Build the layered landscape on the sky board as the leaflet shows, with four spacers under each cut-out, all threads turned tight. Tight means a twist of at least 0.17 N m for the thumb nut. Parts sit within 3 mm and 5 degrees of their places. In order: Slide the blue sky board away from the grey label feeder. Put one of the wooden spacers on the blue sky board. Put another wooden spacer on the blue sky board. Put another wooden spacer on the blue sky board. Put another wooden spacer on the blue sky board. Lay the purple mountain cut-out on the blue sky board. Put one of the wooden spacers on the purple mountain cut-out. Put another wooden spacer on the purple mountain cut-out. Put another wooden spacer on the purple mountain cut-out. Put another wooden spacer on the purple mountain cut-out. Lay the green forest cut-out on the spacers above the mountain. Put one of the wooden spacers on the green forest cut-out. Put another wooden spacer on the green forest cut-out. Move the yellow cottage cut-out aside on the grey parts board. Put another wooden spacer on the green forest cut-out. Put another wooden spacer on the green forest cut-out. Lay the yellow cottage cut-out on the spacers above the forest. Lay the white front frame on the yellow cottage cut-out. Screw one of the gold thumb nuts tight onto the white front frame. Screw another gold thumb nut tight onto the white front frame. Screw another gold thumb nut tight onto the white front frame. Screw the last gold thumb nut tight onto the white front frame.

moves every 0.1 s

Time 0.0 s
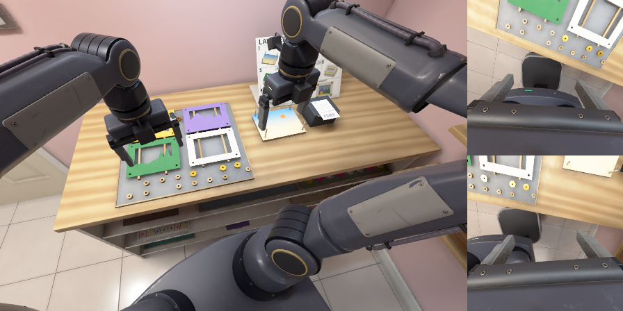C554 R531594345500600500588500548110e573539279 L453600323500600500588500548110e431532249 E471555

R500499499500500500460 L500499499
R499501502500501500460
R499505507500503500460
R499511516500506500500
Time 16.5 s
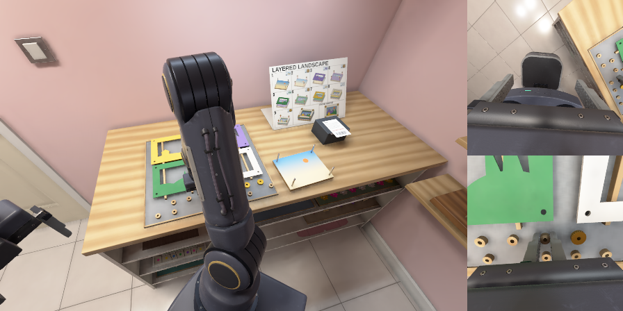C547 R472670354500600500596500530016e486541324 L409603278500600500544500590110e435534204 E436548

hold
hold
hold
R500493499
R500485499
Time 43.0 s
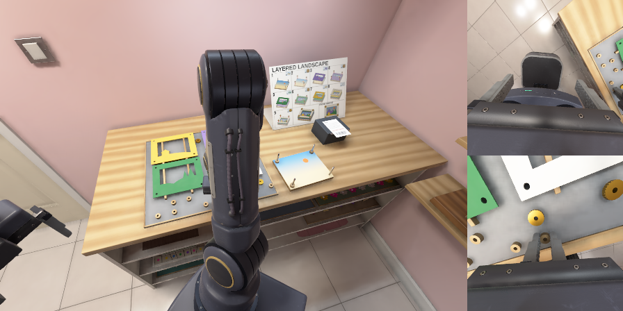C547 R488670348499600500600501500016e499538322 L409603278500600500544500590110e434534204 E436548

hold
hold
R500493499
R500484499
R500470498
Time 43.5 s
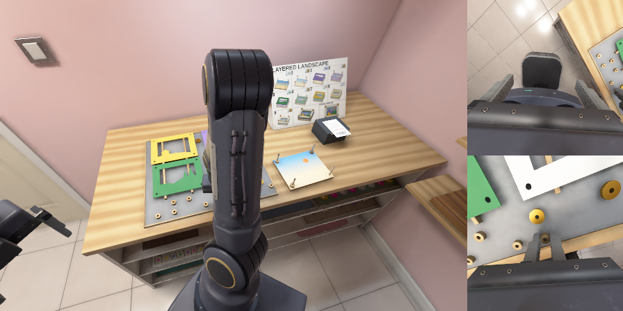C547 R488667348499600500600501501016e503537319 L409603278500600500544500590110e435534204 E436548

R503460499
R515459503500501500500
R528463506500502499500
R540474510500503499500
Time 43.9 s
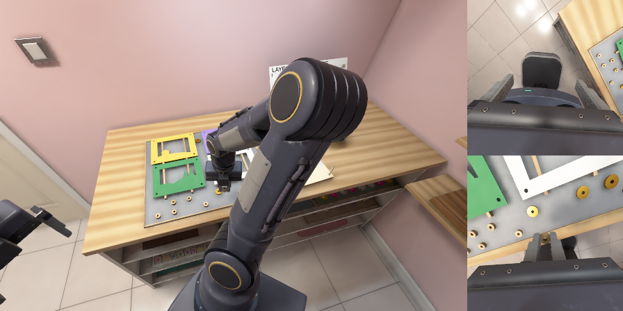C547 R494650349499600500600501499016e528537304 L409603278500600500544500590110e434534204 E436548

R548487512500505499500
R552495513500505499500
R553498514500505500500e510503492
R553499513500505500500e508503497
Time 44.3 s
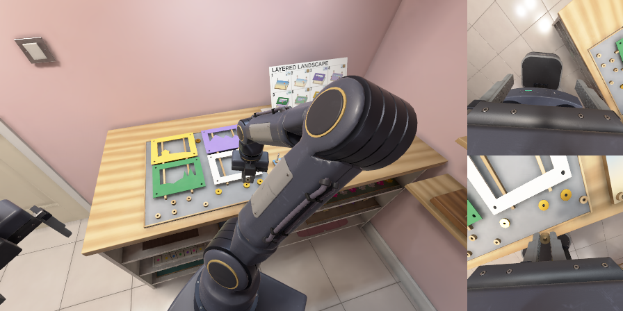C547 R515647355499600500600501492016e536539298 L409603278500600500544500590110e434534204 E436548

R554500514500504499500e506503501
R552500513500504499500e506504504
R551499513500505499500e510506505
R552499514501505499500
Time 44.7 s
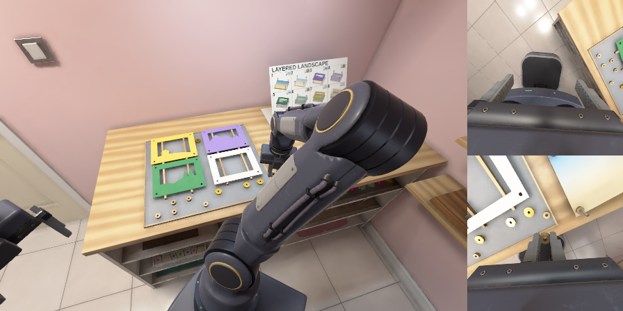C547 R538647361499600499599501485016e540541299 L409602278500600500544500590110e434534204 E436548

R553499514501504499500
R553499513500504499500
R553499513500504499500
R552499514500505500500
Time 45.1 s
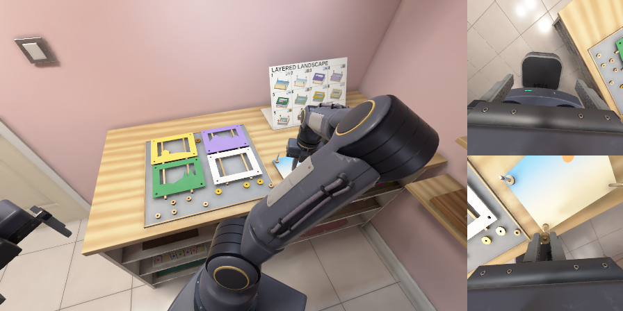C547 R558647366499600500598501480016e550548301 L409602278500600500544500590110e434534204 E436548

R552499514500505500500
R552499513501504499500
R551499513501504499500
R547499513500504499500
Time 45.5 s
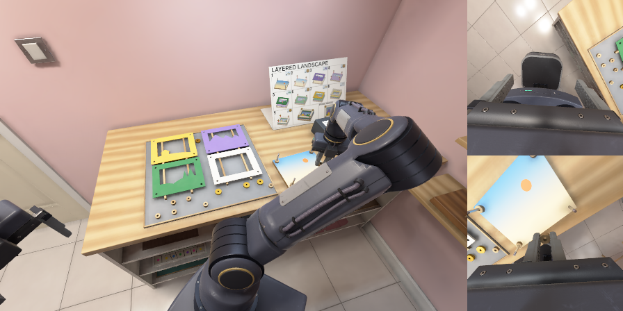C547 R584647373499600500596501472016e561559305 L409602278500600500544500590110e434534204 E436548

R542499511500504499500
R531498508
R519499505501502500500
R508499502
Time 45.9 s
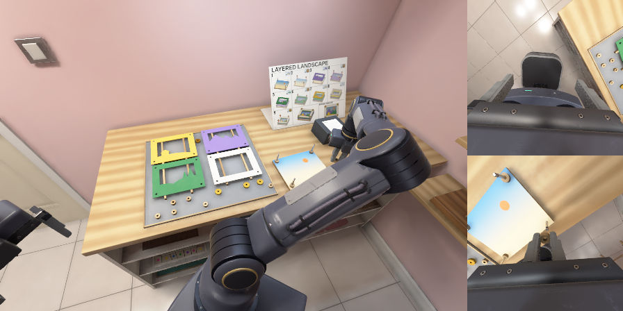C547 R598647377499600500595501468016e567567309 L409602278500600500544500590110e434534204 E436548

hold
R500498499500500499500
hold
hold
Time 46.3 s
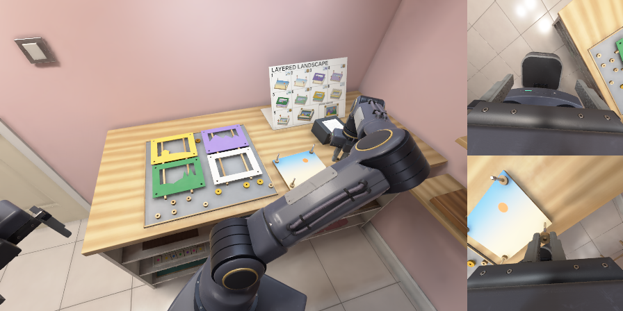C547 R599647377500600500595500468016e567567309 L409602278500600500544500590110e434534204 E436548

hold
R499505499
R498510498
R499514497500499500500
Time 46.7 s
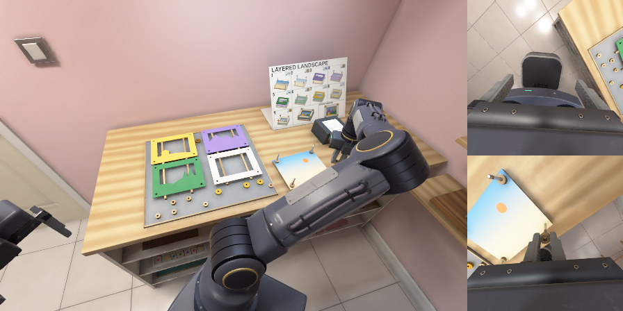C547 R598650377500600500595500468016e567568309 L409602278500600500544500590110e434534204 E436548

R499514497
R499514499
R499513499
R499514499
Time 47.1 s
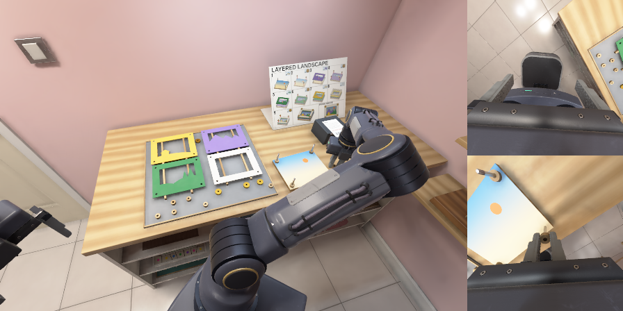C547 R598657377500600500595500469016e569571309 L409602278500600500544500590110e434534204 E436548

R499516499
R500520499
R500522499
R500517499
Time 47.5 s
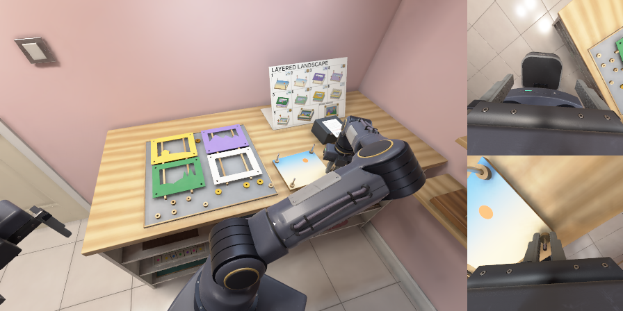C547 R598666377500600500595500469016e571575310 L409602278500600500544500590110e434534204 E436548

R500511500500500500512
R499505499
hold
hold
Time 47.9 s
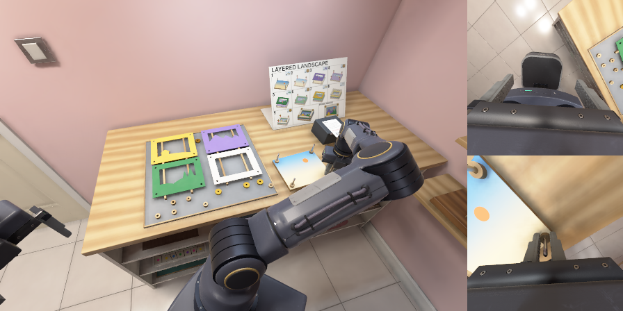C547 R598668377500600500595500469016e572576311 L409602278500600500544500590110e434534204 E436548

hold
hold
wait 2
R500493500
R500485500
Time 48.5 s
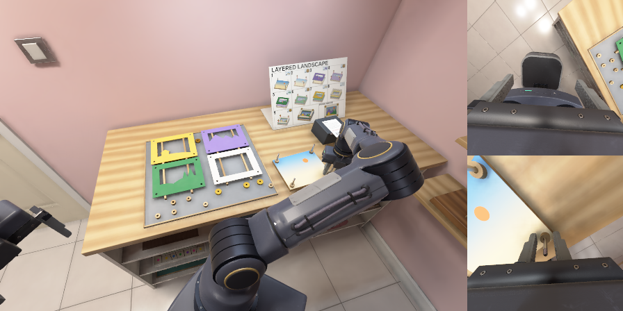C547 R598667377500600500595500469028e572576310 L409602278500600500544500590110e434534204 E436548

R500474499
R499465499
R495460501
R488461504500499500506
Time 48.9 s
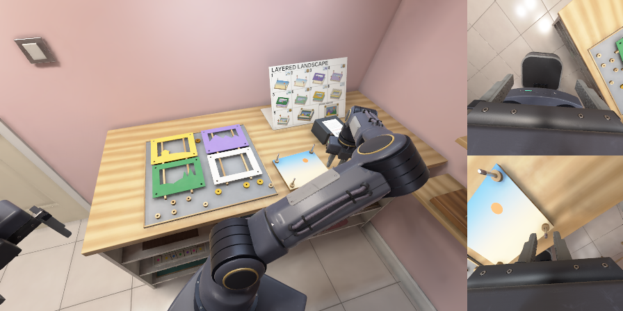C547 R597653377500600500595500469028e568569309 L409602278500600500544500590110e434534204 E436548

R473475511500497500500
R458490517500495500500
R451497521500493500500
R450499521500493500500
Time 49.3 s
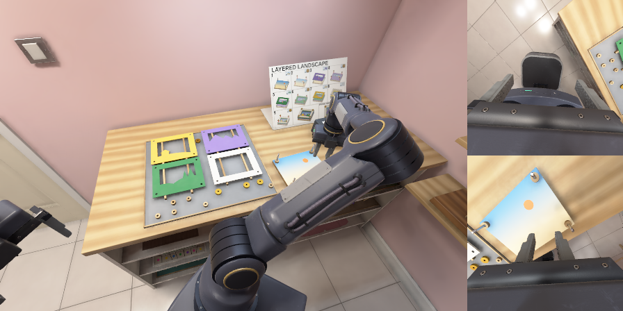C547 R582647384500600500597500476034e563564312 L409602278500600500544500590110e434534204 E436548

R451499520500494500500
R452499519500494501500
R452499520501494501500
R452499520501494500500
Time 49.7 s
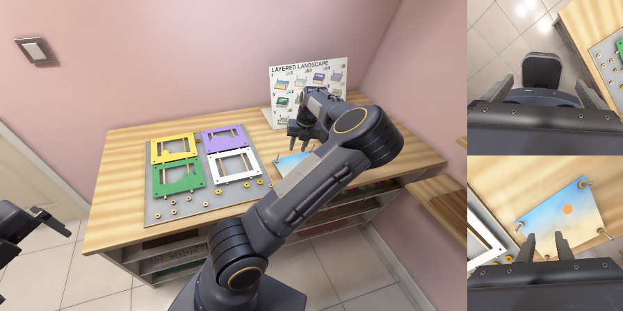C547 R561647393500600500599500485034e558562319 L409602278500600500544500590110e434534204 E436548

R450499520500494500500
R452499520500494500500
R452499520500494500500
R452499519500494500500
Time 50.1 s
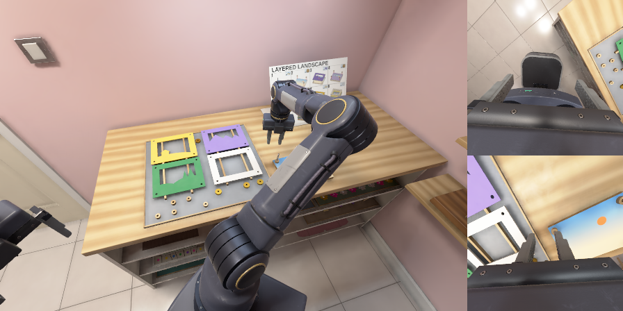C547 R542647401500600500600500493034e552564329 L409602278500600500544500590110e434534204 E436548

R451499520501494501500
R452499520501494501500
R451499520500493500500
R452499520500493500500
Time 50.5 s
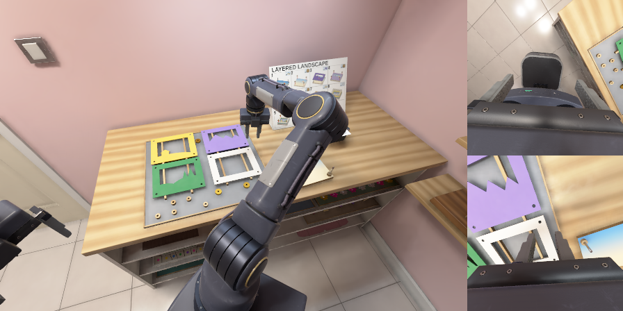C547 R520647411500600500600500502034e545569341 L409602278500600500544500590110e434534204 E436548

R452499520500494500500e474514528
R453499519501494500500
R452499519501494500500
R451499520500494500500
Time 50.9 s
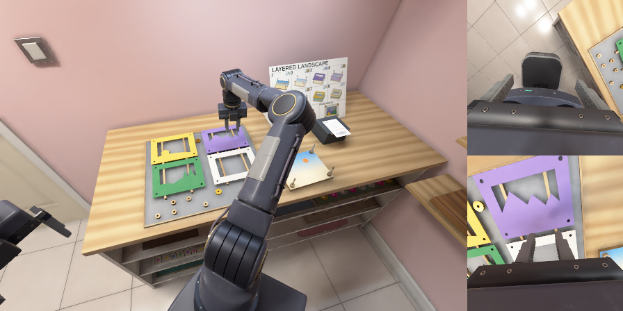C547 R496647421500600500599500513034e534576353 L409602278500600500544500590110e434534204 E436548

R452499520500494500500
R451500520501493500500
R454505519501493500500
R458511517501494500500
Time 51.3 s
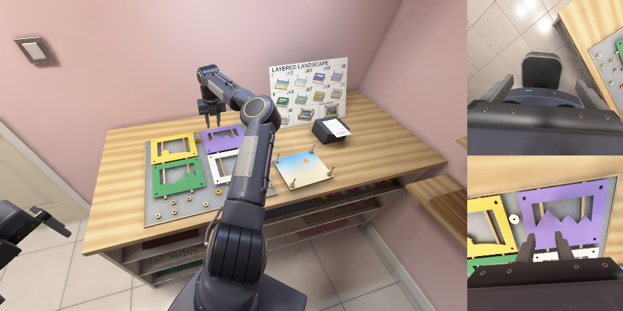C547 R476648430500600499597500523034e516586363 L409602278500600500544500590110e434534204 E436548

R469521512501496501500
R482528507
R493525503e493519507
R498516500500500500500e499516504
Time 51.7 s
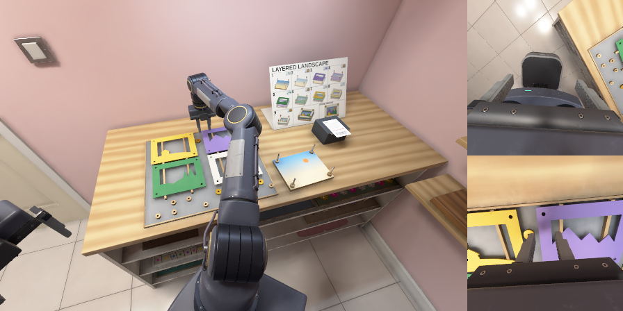C547 R466658434500600500596501526034e507595367 L409602278500600500544500590110e435534204 E436548

R500507499e500509502
Re500502500
hold
R501499499
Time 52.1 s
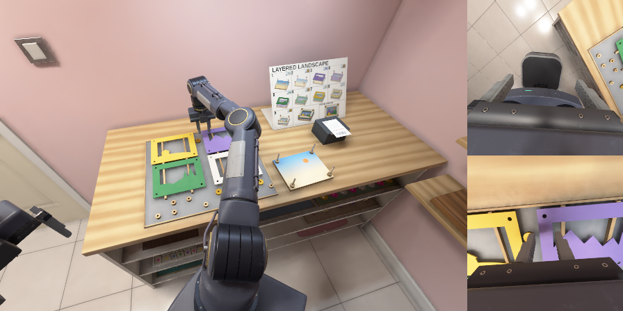C547 R466661434500600500596501526034e507597368 L409603278500600500544500590110e435534204 E436548

R501500499
R501502497
R502506496
R503511494501500500500
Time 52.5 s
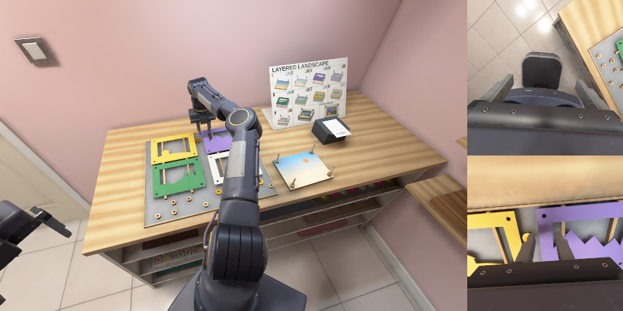C547 R466662434500600500596501526034e509598368 L409603278500600500544500590110e435534204 E436548

R503514493
R502512495
R501509498
hold
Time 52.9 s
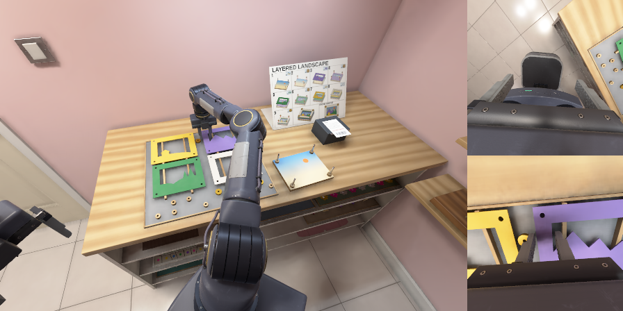C547 R467668432500600500596500526034e511599368 L409603278500600500544500590110e434534204 E436548

hold
R500499498500500500466
hold
hold
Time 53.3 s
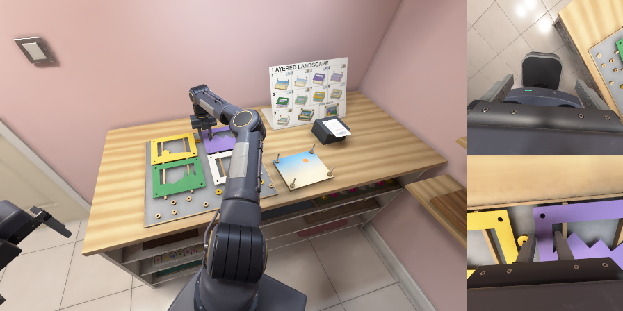C547 R467668432500600500596500526028e511599368 L409603278500600500544500590110e434534204 E436548

hold
hold
hold
R501492499
R501484499
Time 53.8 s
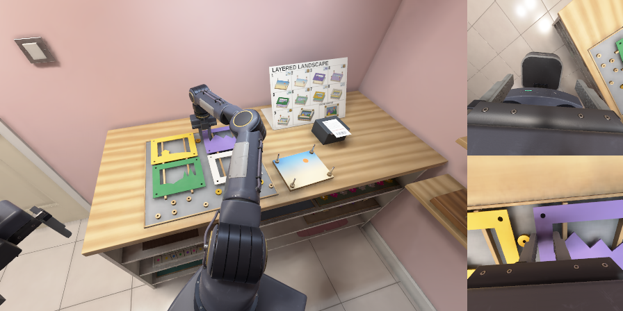C547 R467667432500600500596500526027e511599368 L409603278500600500544500590110e435534204 E436548

R501471499
R503461497
R517461491
R533471485
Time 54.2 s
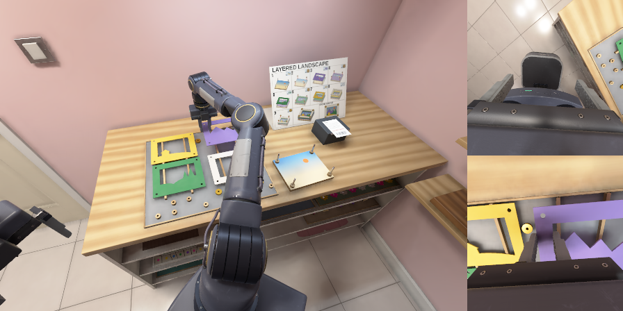C547 R470653431500600500596500526027e514591365 L409603278500600500544500590110e435534204 E436548

R543483480500499500500
R548492478
R549498477
R547499477
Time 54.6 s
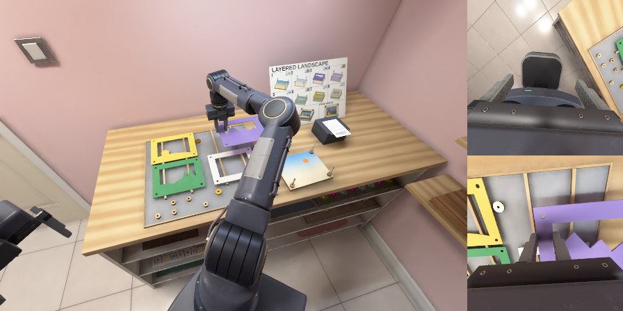C547 R489649422500600501596500527027e532582357 L409603278500600500544500590110e434534204 E436548

R549499477500499500500
R550498477e530482472
R548499478499499500500
R549499477
